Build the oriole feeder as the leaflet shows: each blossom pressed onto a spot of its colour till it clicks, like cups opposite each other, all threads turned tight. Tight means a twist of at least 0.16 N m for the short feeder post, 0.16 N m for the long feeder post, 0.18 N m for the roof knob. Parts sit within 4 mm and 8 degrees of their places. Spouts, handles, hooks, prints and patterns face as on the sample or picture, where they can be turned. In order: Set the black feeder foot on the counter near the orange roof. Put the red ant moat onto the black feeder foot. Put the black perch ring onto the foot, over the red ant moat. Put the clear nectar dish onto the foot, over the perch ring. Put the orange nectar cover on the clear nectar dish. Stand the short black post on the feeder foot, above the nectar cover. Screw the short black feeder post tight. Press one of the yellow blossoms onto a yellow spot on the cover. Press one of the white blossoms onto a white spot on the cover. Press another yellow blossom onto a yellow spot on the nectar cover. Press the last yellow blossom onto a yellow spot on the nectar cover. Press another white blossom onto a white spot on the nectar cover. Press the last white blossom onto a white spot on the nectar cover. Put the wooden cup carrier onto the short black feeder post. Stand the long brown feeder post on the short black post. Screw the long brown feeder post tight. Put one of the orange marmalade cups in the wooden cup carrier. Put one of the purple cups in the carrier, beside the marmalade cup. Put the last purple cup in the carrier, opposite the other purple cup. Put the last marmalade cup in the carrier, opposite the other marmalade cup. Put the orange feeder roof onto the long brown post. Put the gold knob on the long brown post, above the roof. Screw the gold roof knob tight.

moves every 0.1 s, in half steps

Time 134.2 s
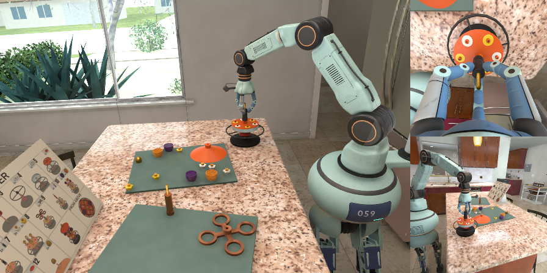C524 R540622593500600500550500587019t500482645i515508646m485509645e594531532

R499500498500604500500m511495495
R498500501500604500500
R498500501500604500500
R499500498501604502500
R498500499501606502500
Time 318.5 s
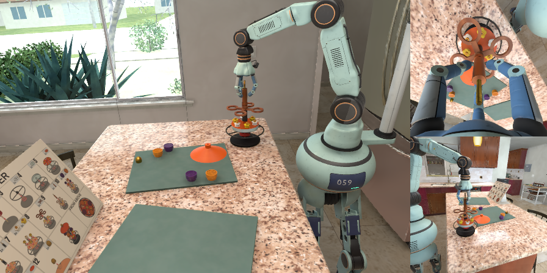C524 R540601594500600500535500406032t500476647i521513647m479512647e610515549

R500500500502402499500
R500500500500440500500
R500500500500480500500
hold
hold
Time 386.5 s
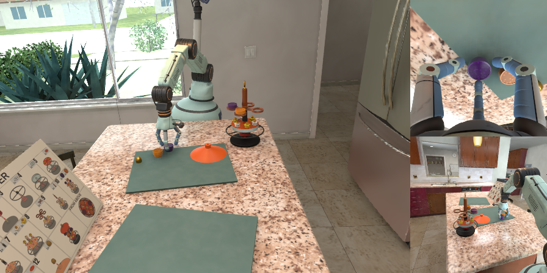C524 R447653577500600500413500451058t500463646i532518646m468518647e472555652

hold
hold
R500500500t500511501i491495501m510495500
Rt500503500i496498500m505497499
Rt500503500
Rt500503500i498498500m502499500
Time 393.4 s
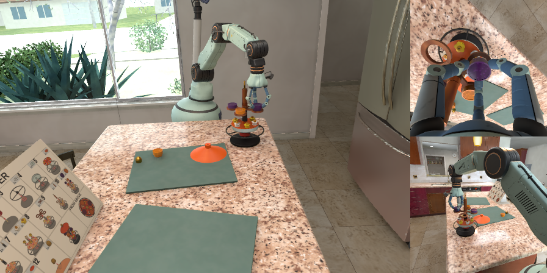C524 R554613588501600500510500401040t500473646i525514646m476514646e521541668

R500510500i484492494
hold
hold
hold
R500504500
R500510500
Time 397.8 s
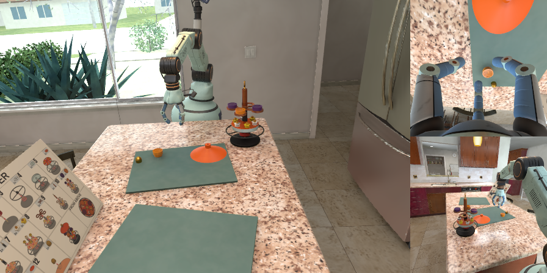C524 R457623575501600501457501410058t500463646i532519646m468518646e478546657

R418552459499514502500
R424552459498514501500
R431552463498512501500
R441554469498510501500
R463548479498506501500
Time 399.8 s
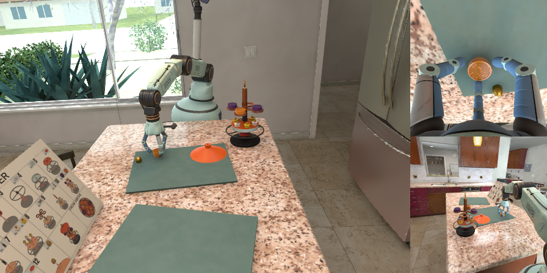C524 R436653565501600500445501416058t500463646i532519646m468518646e464574645

hold
R500500500
hold
Rt500505500i495497500m504498500
Rt500501500i499499500m501500500
Rt500505499i493496498m507496498
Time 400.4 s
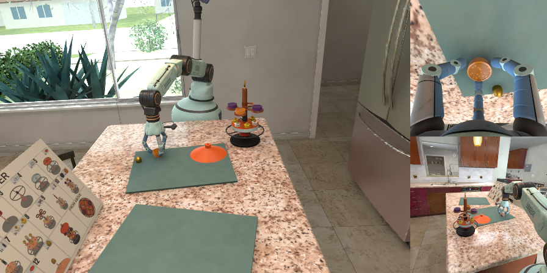C524 R436653564501600500445501416053t500465646i530517646m470517646e464574645

Rt500504500i496498500m503498500
hold
Rt500503501i498499501m502499501
Rt500504501i497498501m503499501
Rt500504500i496498500
Rt500501500i498499500m501500500
Rt500506498i492496497m508496497
Rt500511496i486492494m514492494
Rt500513495i483490492m517490493
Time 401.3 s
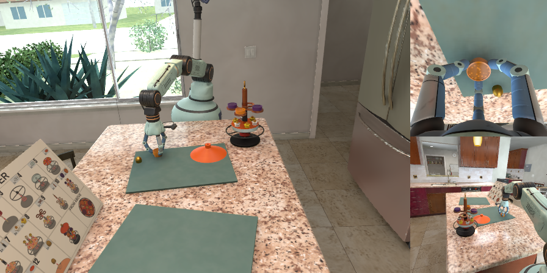C524 R436653564501600500445501416040t500472646i524514646m475514646e464574645

Ri484491493m516491493
hold
R500498500
R500496500
R500492500
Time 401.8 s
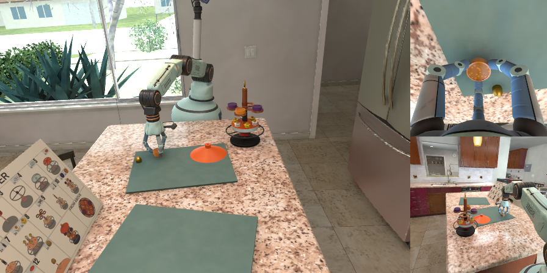C524 R436653565501600500445501416040t500473646i524514646m475514646e464574645

R504484501
R514472504
R537456514500498500500
R558444523500496500500
R575436529500496500500
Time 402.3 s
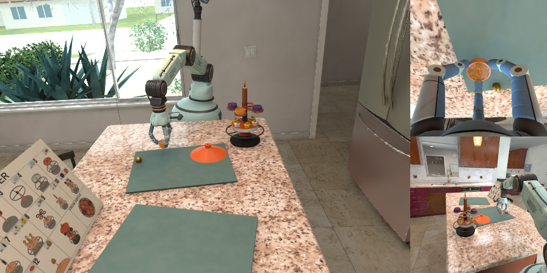C524 R445642568501600500447500415040t500473646i524514646m475514646e469563648

R582436531500496500500
R584438532502494499500
R582438531502494499500
R582438531502496499500
R583438530502496499500
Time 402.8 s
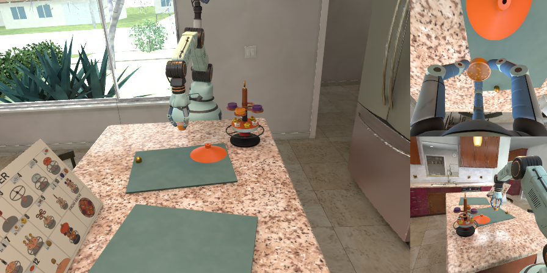C524 R468625577500600500451500413040t500473646i524514646m475514646e483543659

R584438532500496500500
R584436532500496500500
R582436533502496499500
R582438531501494498500
R583440530
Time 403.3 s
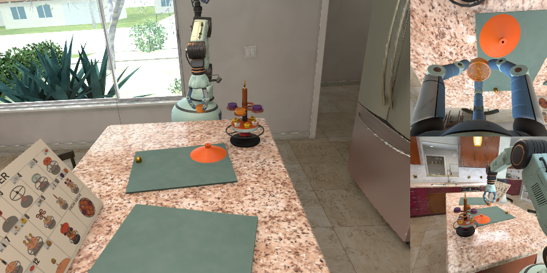C524 R491608586501600499455500411040t500473646i524514646m475514646e494532670

R584438532500496500500
R584438532502494499500
R583438530502494499500
R583438530
R584438532499496498500
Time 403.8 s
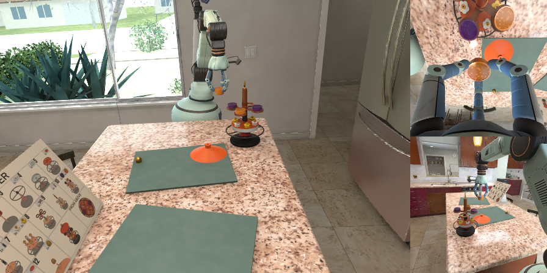C524 R514591595500600500458500409040t500473646i524514646m475514646e503526680

R584438532499494498500
R583438530
R583446530502496499500
R582456531502494499500
R573486529
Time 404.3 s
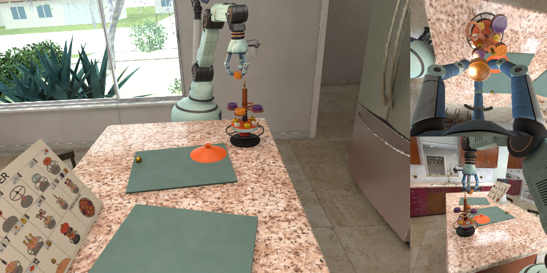C524 R536577604500600500463500407040t500473646i524514646m475514646e510524686

R558518523499498498500
R539548514499498498500
R521566507
R507572502
R502570499
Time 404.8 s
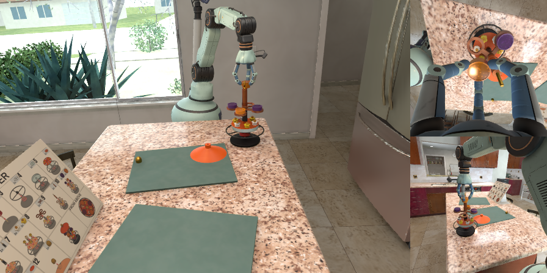C524 R543592606501600500464500407040t500473646i524514646m475514646e514524688

R500570500
R500568500
R498558501
R498542501
R500520500
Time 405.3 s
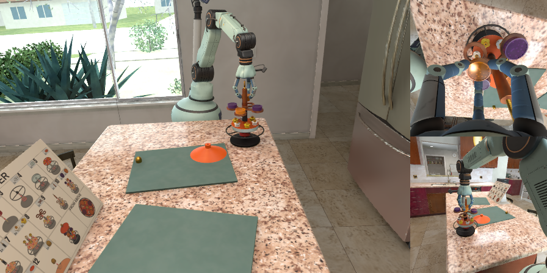C524 R543607606501600500464500407040t500473646i524514646m475514646e515525686

hold
hold
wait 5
Ri484493493
hold
hold
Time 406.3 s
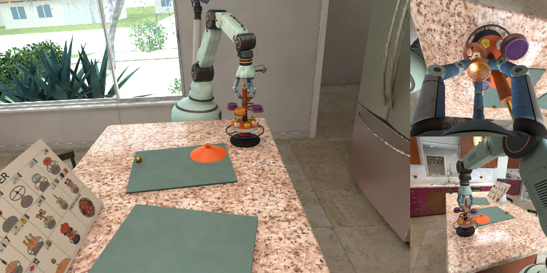C524 R543607606501600500464500407040t500473646i523514646m475514646e515525686

R509506508
R519514515502500499500
R518520513
R510524507
R503520503
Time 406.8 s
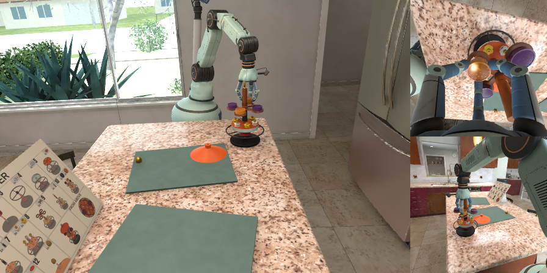C524 R547612609501600500464501407040t500473646i523514646m475514646e516525687

R501514502
R500510500
R500510500
hold
hold
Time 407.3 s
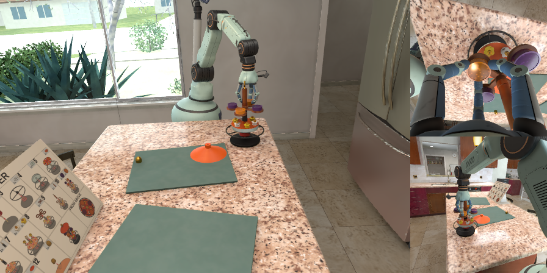C524 R547614609501600500464501407040t500473646i523514646m475514646e516526686

R500500500i485491493
hold
hold
R500506500
R500510500
hold
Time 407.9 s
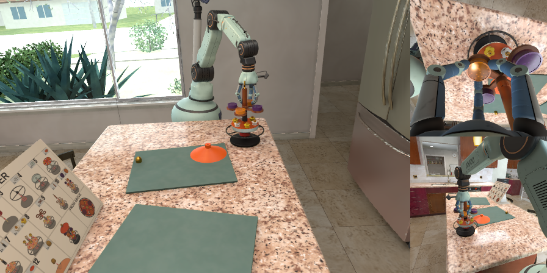C524 R547615609501600500464501407039t500473646i524514646m475514646e517526686

R500502500
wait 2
Rt500506498i492496497m508496497
Rt500500499i499500500m501500500
Rt500498500i502501500m498501500
R500500500500498500500t500496500i503502500m497502500
Rt500494500i505503500m495503500
R500498500500500500500t500494500
R500496500m498501500
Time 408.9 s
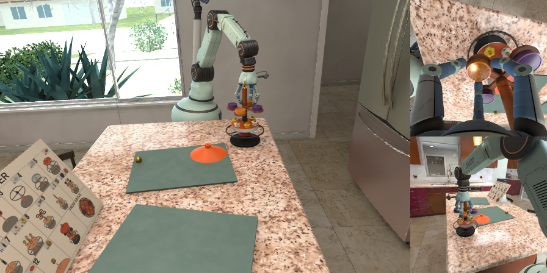C524 R547615609501600501464501407053t500465646i529517646m469517646e517526686

R500492500t500499500
R500484500
R498470501
R490444503500502500500
R479420508
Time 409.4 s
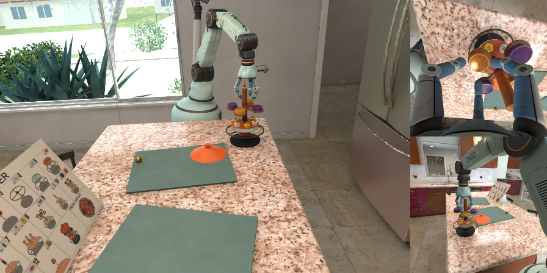C524 R545605610501600500463501407054t500465646i530518646m469517646e515524688

R461408517500504500500
R446410524500506500500
R434422523501508502500
R424434517501508502500
R422462495502510501500
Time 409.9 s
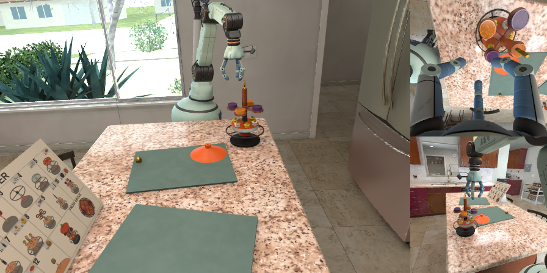C524 R528584615501600500458500409054t500465646i530518646m469517646e508518698

R425492469502512501500
R434526442501510502500
R444548427500510500500
R453558422500510500500
R456562419499510502500
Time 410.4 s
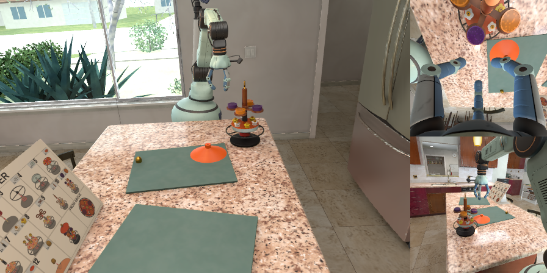C524 R512594597501600501449501414054t500465646i530518646m469517646e504523685

R459564420499508502500
R459564420498508501500
R459562420498508501500
R459564420498508501500
R462566425498508501500
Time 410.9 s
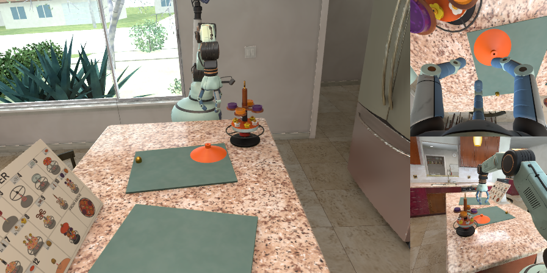C524 R501611575500600501442501418054t500465646i530518646m469517646e499539663

R466566433498508501500
R472568444498506501500
R477572457498506501500
R485574471
R491570484
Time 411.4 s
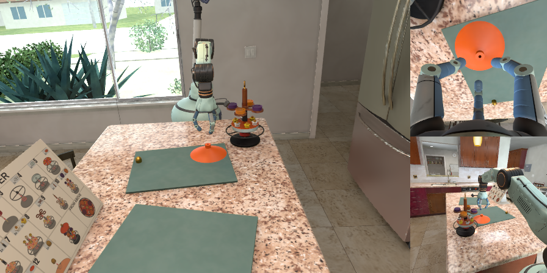C524 R495631563500600501438501421054t500465646i530518646m469517646e495556649

R496558493
R499544498
R502522499
hold
R500500500
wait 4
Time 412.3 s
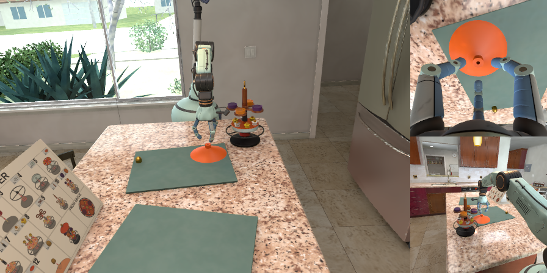C524 R494638562500600500438500421054t500465646i530518646m469517646e495559647

R499514502t500504500i496498500m504498500
R497528503
R497538503t500504500i496498500
R499542502t500504500i497498500m504498500
R501534502t500501500i499499500m501499500
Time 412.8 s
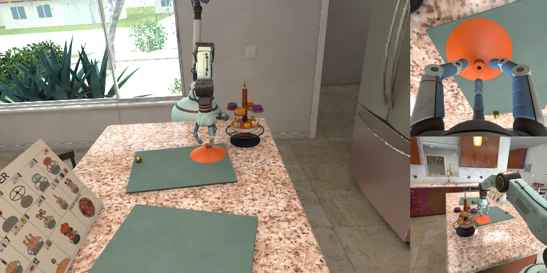C524 R494646563500600500438500421044t500470646i526515646m473515646e495561647

R500522500499500498500t500505499i493496498m507496498
R500512500t500501500i498498500m502499500
Rt500506498i492495497m508496497
Rt500501500i499499500m501500500
Rt500499501i503502501m498501501
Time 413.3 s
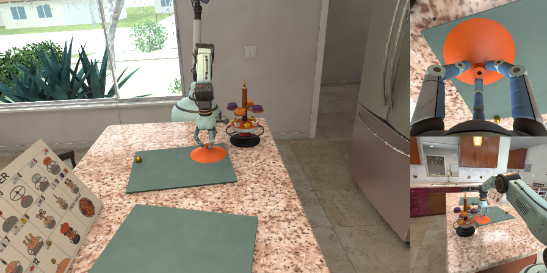C524 R494649563501600500438501421031t500475645i519511644m480512644e495562646

Rt500502502i499499502m501499502
Rt500510501i493496502m507496502
Rt500503499i495497499m504498499
Rt500504500i497498500m503498500
Rt500503499i495497498m505497498
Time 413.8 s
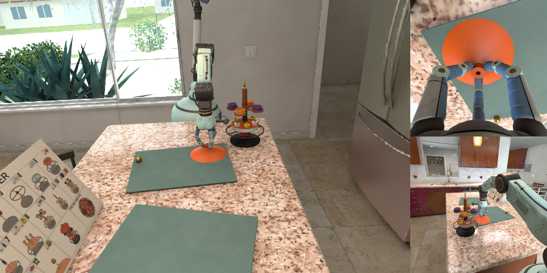C524 R494649563501600500438501421024t500480646i517510646m482510646e495562646

Rt500512496i487493494m513493494
Rt500517492i479488488m520488488
Rt500518491i478487486m522487487
R500500500m521487487
Ri480488487
hold
R500496500m520488488
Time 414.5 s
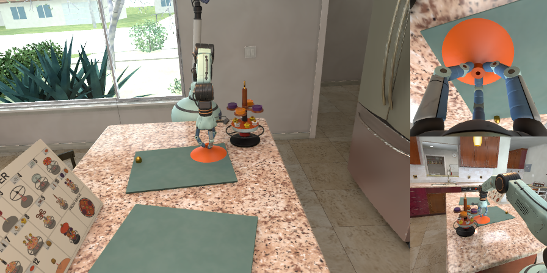C524 R494649563501600500438501421019t500482646i514509646m485509645e495562646

R500490500
R500482500
R500472500
R501446502500502500500
R503420503500504500500
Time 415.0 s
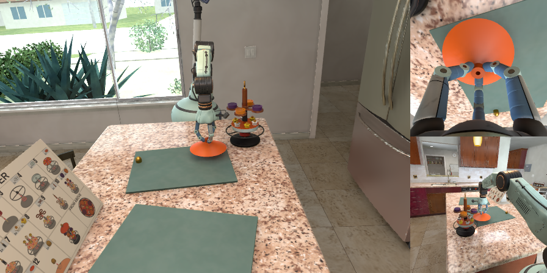C524 R494640563501600500437501422019t500482646i514509646m485509645e495559647

R509404508500506500500
R514400513502510501500
R519400517502516501500
R523402523500520500500i480487487m519487488
R527402528500522500500
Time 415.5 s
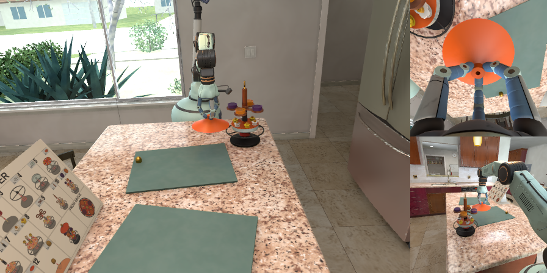C524 R499613568501600500427500431019t500482646i514508646m485509645e497549654

R529404529502524499500
R529408529502526499500
R531404529500526500500
R532406531500526500500
R530408531502526499500
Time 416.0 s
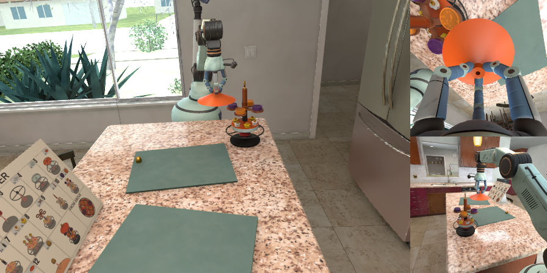C524 R507587576501600500413500451019t500482646i514508646m485509645e500542661

R529412529502524499500
R528420525500522500500
R520440519500516500500
R512460513502512499500
R506484507
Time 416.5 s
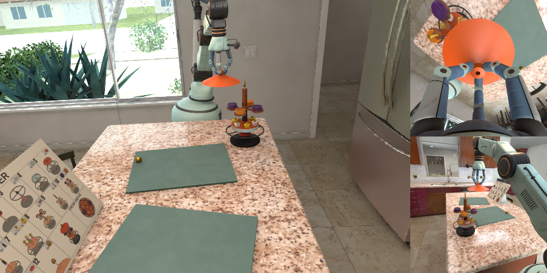C524 R513570582501600501406501466019t500482646i514508646m485509645e502542660

R502496501
hold
hold
hold
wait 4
R512500507i481486487m519486488
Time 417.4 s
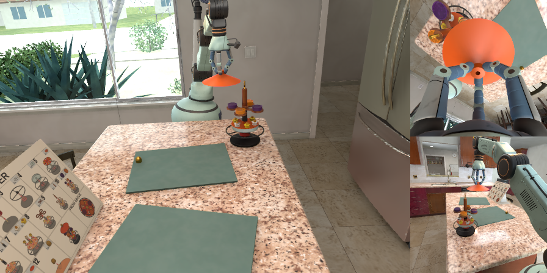C524 R513570582501600501406501466019t500482646i514508646m485509645e502543660

R529500515
R553498525498500499500
R569498532
R575498537
R575500537
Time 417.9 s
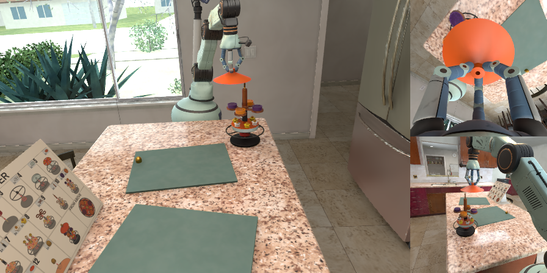C524 R527570589501600500406501466019t500482646i515508646m485509645e509535669

R568508535499500498500
R558518527
R534530517
R514540506
R502536501
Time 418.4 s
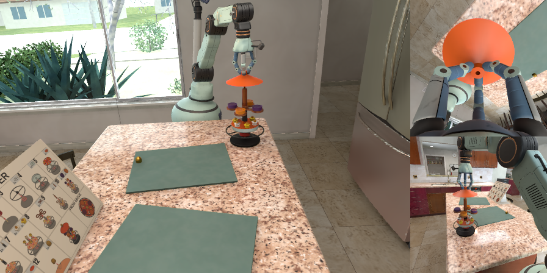C524 R540576595502600500406501466019t500482646i515508646m485509645e513531676

R500526500
R500516500
R500512500
hold
hold
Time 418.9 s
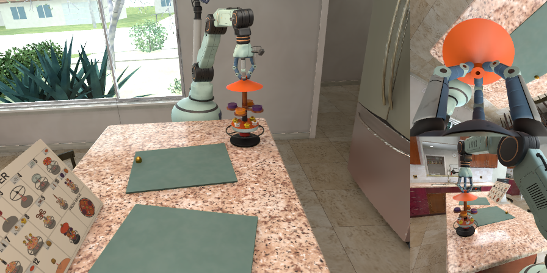C524 R540581595502600500406502466019t500482646i515508646m485509645e513530677

Rm518486488
hold
R500502500
R500510500
R500520500
R501528502
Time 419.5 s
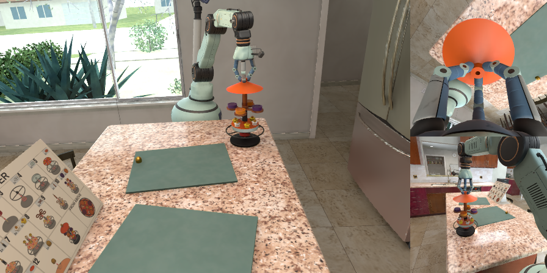C524 R540584595502600500406502466019t500482646i515508646m485509645e513530677

R500532500
R500526500
R500516500
hold
hold
R500502500t500514493i486490491m513489492
